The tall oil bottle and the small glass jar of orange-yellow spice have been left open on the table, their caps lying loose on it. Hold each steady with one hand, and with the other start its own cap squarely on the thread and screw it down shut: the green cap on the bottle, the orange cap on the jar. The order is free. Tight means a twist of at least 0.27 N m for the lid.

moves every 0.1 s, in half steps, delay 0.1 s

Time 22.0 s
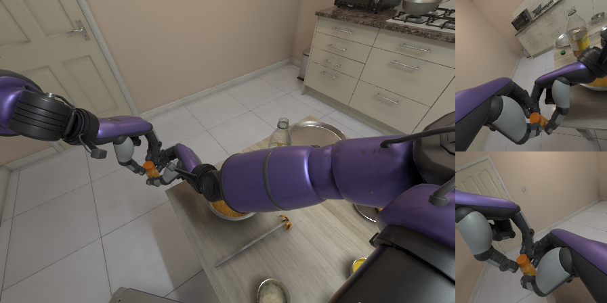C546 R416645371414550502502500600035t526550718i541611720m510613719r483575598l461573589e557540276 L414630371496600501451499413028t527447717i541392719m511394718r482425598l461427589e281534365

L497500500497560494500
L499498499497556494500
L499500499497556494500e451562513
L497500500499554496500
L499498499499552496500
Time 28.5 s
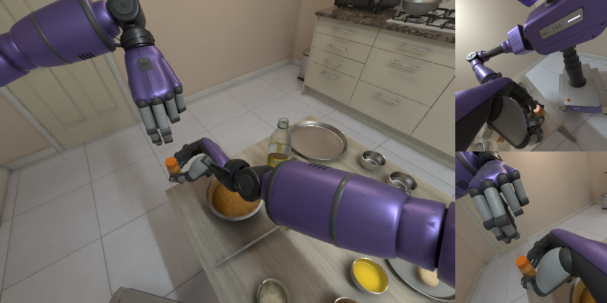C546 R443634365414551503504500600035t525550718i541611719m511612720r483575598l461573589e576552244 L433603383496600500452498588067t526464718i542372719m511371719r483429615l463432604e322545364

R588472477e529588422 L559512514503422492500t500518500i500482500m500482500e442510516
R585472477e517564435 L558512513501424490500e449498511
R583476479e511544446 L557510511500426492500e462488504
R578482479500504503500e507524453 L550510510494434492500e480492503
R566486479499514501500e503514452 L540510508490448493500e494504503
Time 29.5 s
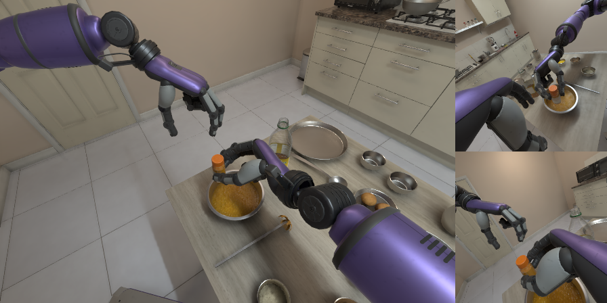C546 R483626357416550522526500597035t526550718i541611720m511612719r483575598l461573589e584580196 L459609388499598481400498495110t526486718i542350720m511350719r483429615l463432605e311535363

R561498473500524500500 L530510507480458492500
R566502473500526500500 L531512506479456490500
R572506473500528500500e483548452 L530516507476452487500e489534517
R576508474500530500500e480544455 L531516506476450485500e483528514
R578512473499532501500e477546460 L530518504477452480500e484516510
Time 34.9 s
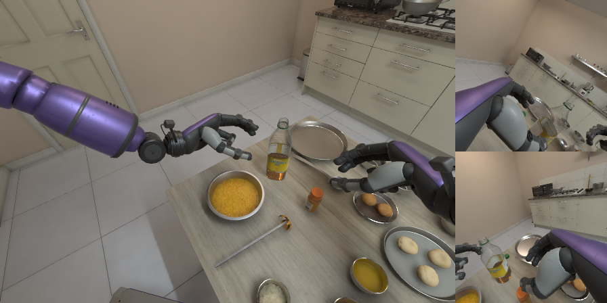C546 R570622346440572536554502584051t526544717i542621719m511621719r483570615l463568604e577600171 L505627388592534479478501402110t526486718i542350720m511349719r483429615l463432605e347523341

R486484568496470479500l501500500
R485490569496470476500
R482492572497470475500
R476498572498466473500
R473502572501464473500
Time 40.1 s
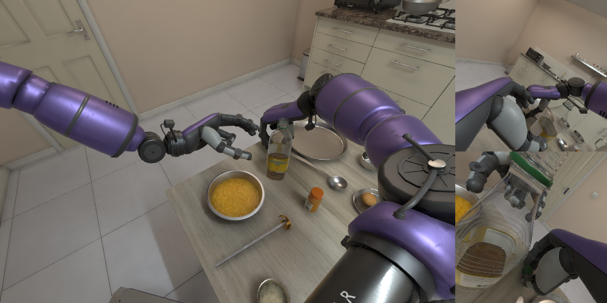C546 R537662418500600500420500560026t526554717i542606719m510607719r483570606l463570595e559562284 L505626388592534479478500403110t526486718i542350720m511349719r483429615l463432605e347523342

R500460497
R499432496r500502497l500501497
R500412494500498500500
R501402493r500502498l500502498
R501400493r499502498
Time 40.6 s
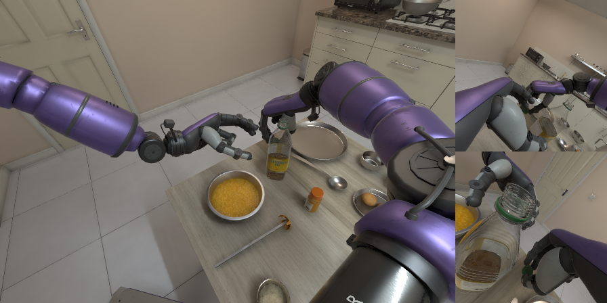C546 R537650417500600500420500560026t526554717i542605719m510607719r483572600l462572590e559557282 L505626388592534479477501403110t526486718i542350720m511349719r483429615l463432605e347523342

R500396489497496500500
R500392486r499503499
R500392483499496499500
R501396479499494499500 L500498497
R498398473499494499500e469468523 L508500500500506500500
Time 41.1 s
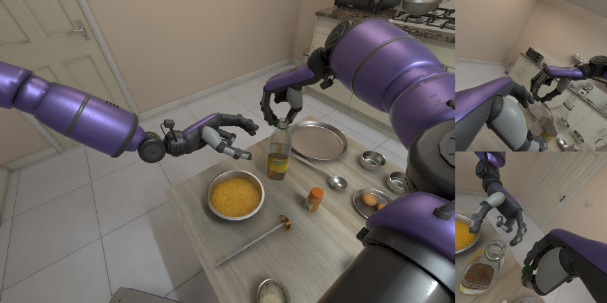C546 R537623415500600501418499558026t526554717i542605719m510607719r482575598l461573589e558546279 L505626388592534479477500403110t526486718i542350720m511349719r483429615l463432605e347523342

R497398469501496499500 L518504504499512501500e469570560
R496400462506496494500 L528508508499518501500e452604582
R493408453507496493500 L534510508500520500500e447634591
R491418443511496491500 L538510507501520499500e455650582
R488426438513496490500 L540512506500516497500
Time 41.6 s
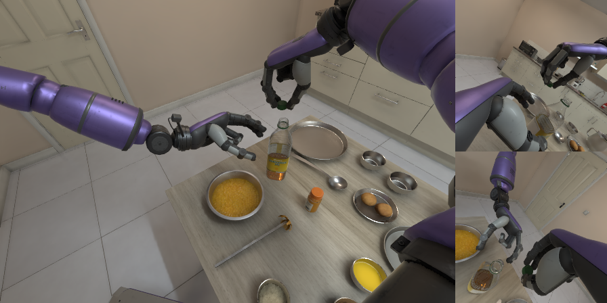C546 R537597407504600506416500554026t526554717i542605719m510607719r482576598l461573589e559534268 L512629388587535466465499406110t526486718i542350720m511349719r483429615l463432605e339538354

R487438425514496491500 L544516498500512497500e490652544
R483450415514494491500 L547518490501506496500e504646527
R483474410514496491500 L545518483501502496500
R481498414511496494500 L544516479
R483522432506496497500 L537512480
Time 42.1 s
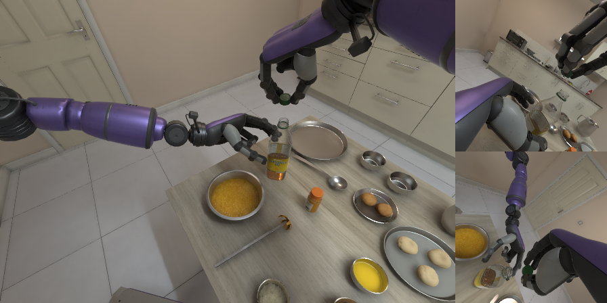C546 R533582389515596523415501552026t526554717i542605719m510607719r482576598l461573589e569530240 L524633386581536454451499413110t526486718i542350720m511349719r483429615l463432605e336569364

R491536460500498500500 L528510483
R496530482497498503500 L516504490
R497512492 L504500493
hold
Lt500498500m500501500
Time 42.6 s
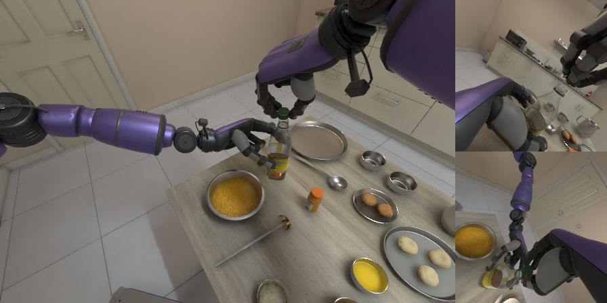C546 R531588379516595528414500551026t526554717i542605719m510607719r482576598l461573589e574537228 L531636384583534456453500412110t526486718i542350720m511349719r483429615l463432605e343571361

Lt500489500i500509500m500509500
Lt500487500i500512500m500512500
Lt500489500i500512500m500512500
Lt500491500i500512500m500512500
Lt500491500i500512500m500512500
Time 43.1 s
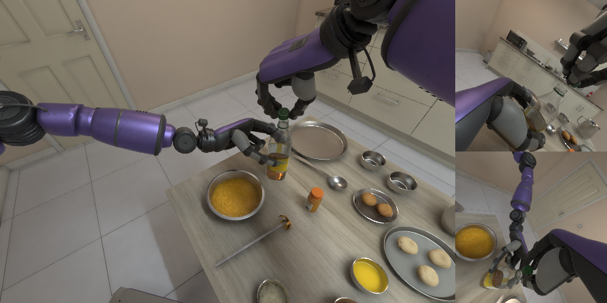C546 R531588379515595527414500551026t526554717i542605719m510607719r482576598l461573589e574536229 L531636384583534456454500411086t527474718i542361720m511361719r483429615l463432605e344570360

Lt500503500i500513500m500511500
Lt500501500i500501500m500499500
L500496492t501489498i499503499m500501499r500500497l500500497
Lt501476496i499505498m500504498r500500495l501500495
Lt501474496i499511498m500510497r500500495
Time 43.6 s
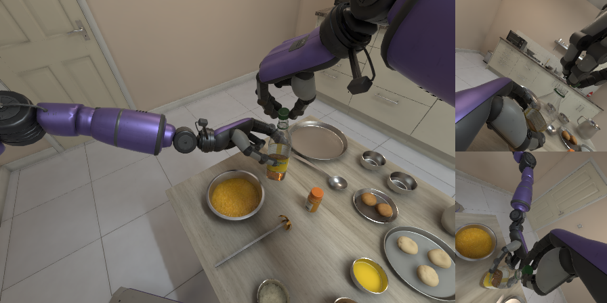C546 R531588379516595527414500551026t526554717i542605719m510607719r482576598l461573589e574536229 L531636384583534456454500411076t527472718i542369720m511369719r483429615l463432604e344569360

Lt501478497r500500495l501499496
Lt501477497i498515498m499513497r500499495l501499496
Lm499513497r500499495l501499496
Lr499499495l500499496
Lt502477496r499499495l500499496
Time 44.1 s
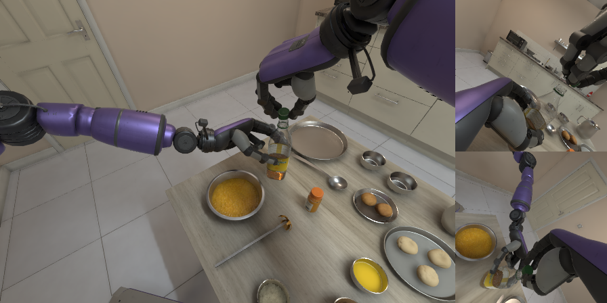C546 R531588379516595527414500551026t526554717i542605719m510607719r482576598l461573589e574536229 L531636384583534456454500411069t526467717i541371719m511372718r483429606l464430596e344569360

hold
Li499512498r500499496l500499496
Rt501523493i498487495 L500494492
Lr499498497l500498498
hold
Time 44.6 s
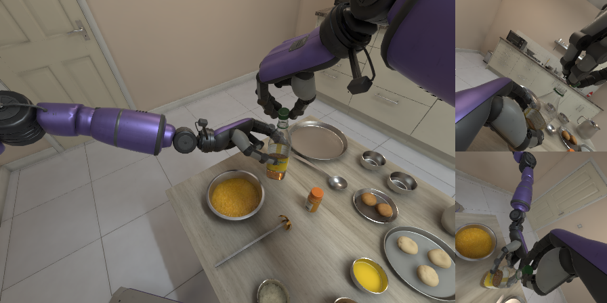C546 R531588379516595527414500551026t526554717i542605719m510607719r482576598l461573589e574536229 L531636384583534456454500411068t526467717i541372719m510373718r483428600l462428590e344569360

Lr499497499l500499499
hold
hold
R497504497
R496508496
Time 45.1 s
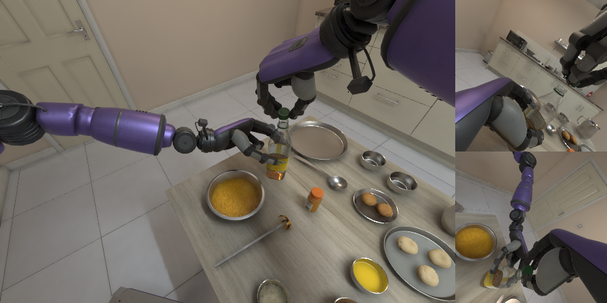C546 R531588379516595527414500551025t526554717i542605719m510607719r482576598l461573589e574536229 L531636384583534456454500411068t526467717i541372719m510373718r482425598l461427589e344569360

R496510496
R499508496
R499508496
R500510497
R500510497499500499500
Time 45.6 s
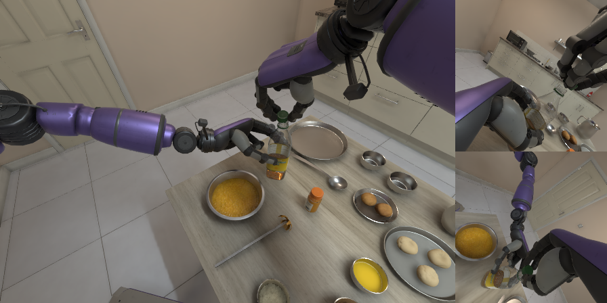C546 R530591379516595527414500551025t526554717i542605719m510607719r482576598l461573589e574537229 L531636384583534456454500411068t526467717i541372719m510373718r482425598l461427589e344569360

R500508497
R499506499
R501504499
R503502503
R504500504
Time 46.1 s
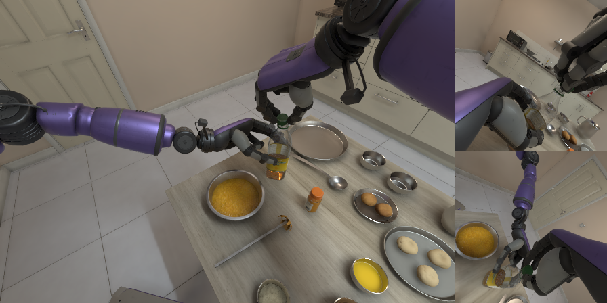C546 R531594379516595526414501551025t526554717i542605719m510607719r482576598l461573589e574537229 L531636384583534456454500411068t526467717i541372719m510373718r482425598l461427589e344569360

R503500506
R504500504496500504500
R506502506486500509500
R507504510477500514500
R506506514472500517500
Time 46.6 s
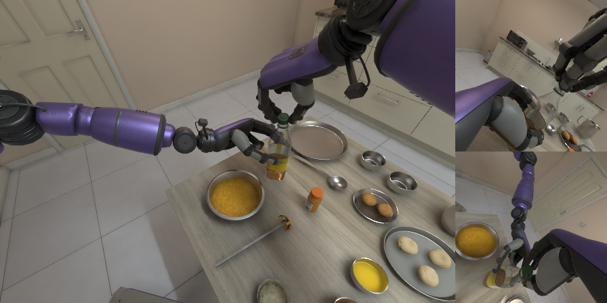C546 R532594381513597522414500551025t526554717i542605719m510606719r482576598l461573589e573537233 L531636384583534456454499411068t526467717i541372719m510373718r482425598l461427589e344569360

R506506511470502516500
R504506507477502511500
R500506503486502506500
R497504497t503524494i497487496m500488495
R496502496
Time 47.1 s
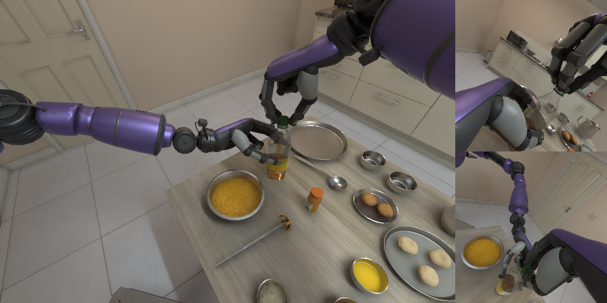C546 R533597382499600500414500551025t526554717i542605719m510606719r482576598l461573589e568535249 L530636384583534456454500411068t526467717i541372719m510373718r482425598l461427589e344569360

hold
R500502497
hold
hold
R499502496500524500500
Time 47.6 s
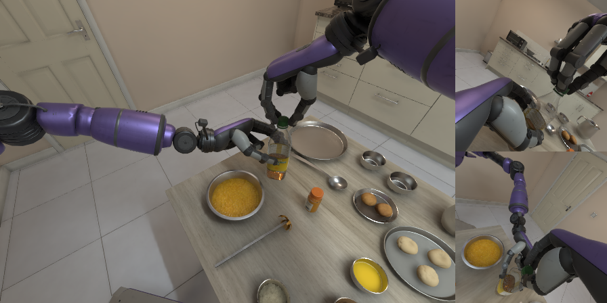C546 R532597382500600500414501551026t526553718i541605719m511606718r482576598l461573589e568534249 L531636384583534456453500411068t526467717i541372719m510373719r482425598l461427589e344569360

R500502497500548500500
R499502496501558501500
R500502497503562500500
R499502496503562500500
R497502497504560499500
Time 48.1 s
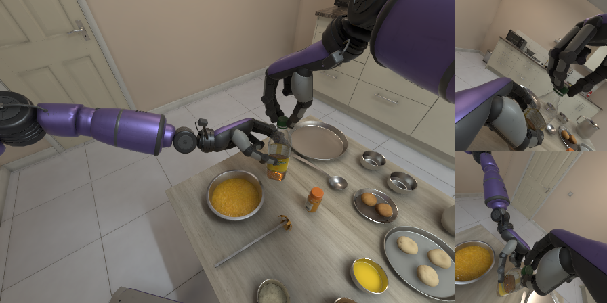C546 R533597382500600498442502581026t526553718i541604719m511606718r482576598l461573589e569530238 L531636383583534456453499412068t526467717i541372719m510373719r482425598l461427589e343570361

R497502497504558499500
R499502496501556499500
R497502497500556497500e453432513
R497502497500558497500
R497502497500558494500
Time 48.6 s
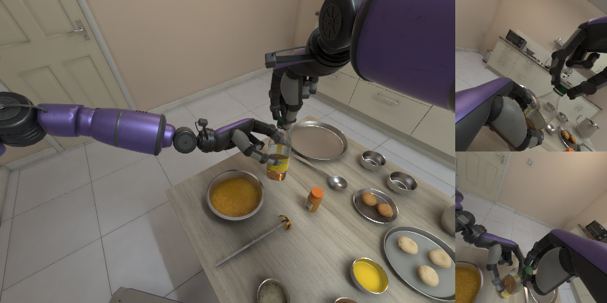C546 R532597382498600499494501600026t526553718i541604719m511606718r482576598l461573589e563516228 L531636383583534456453499412068t526467717i541372719m510373719r482425598l461427589e343570361

R499502496500556494500
R499502499499558496500
R500502497499562496500e411428575
R499502499499564496500e437462586
R499502499497568494500e459492601
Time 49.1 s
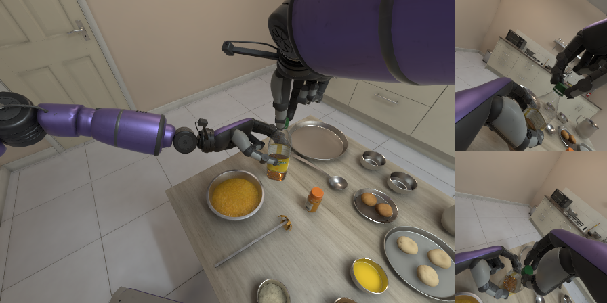C546 R532597382497600501549501587026t526553718i541604719m511606718r482576598l461573589e544494231 L531636383583534456453499412068t526467717i541372719m510373719r482425598l461427589e343570361

R500504500496576496500e469514619
R497502500496582499500e475530633
R496502499496580499500e476540637
R499502499496574499500e486558636
R499502499494568500500e496574632
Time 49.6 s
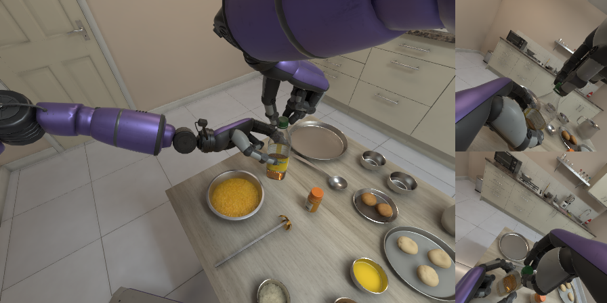C546 R533597382499600502595500532026t526553718i541604719m511606718r482576598l461573589e538495252 L531636384583534456454500411068t526467717i541372719m510373719r482425598l461427589e344569360

R500504497494556500500e500578616
R500502497496542501500e500570596
R500502497496530501500e499560578
R500502497496522501500e495548565
R500502497497512503500
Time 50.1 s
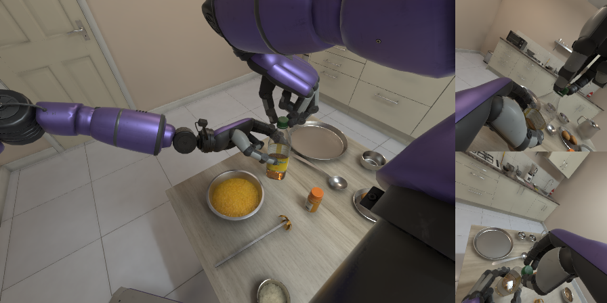C546 R533597382500600501599500483026t526553718i541605719m511606718r482576598l461573589e540509271 L531636384583534457454500411068t526467717i541372719m511373719r482425598l461427589e344569360

R497502497499504501500
hold
hold
R500498497500500500500
hold
